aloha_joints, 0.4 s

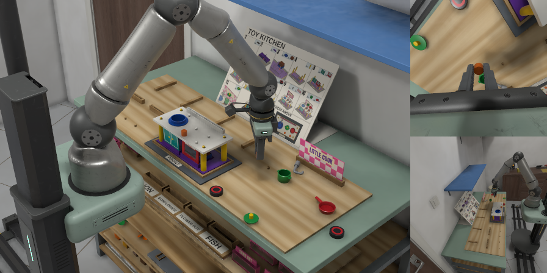R joints 34 30 14 115 -12 36 23, 465 -174 122, 1 0 -100, 57 82 0, 17. Torso joints 550. Base. Camera -540 -1154 1094, 53 65 -55, 77 -64 0
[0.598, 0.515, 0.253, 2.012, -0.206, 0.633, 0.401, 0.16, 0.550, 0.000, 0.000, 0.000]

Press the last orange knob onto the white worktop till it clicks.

[0.565, 0.334, 0.399, 2.244, -0.222, 0.600, 0.271, 0.00, 0.550, 0.000, 0.000, 0.000]
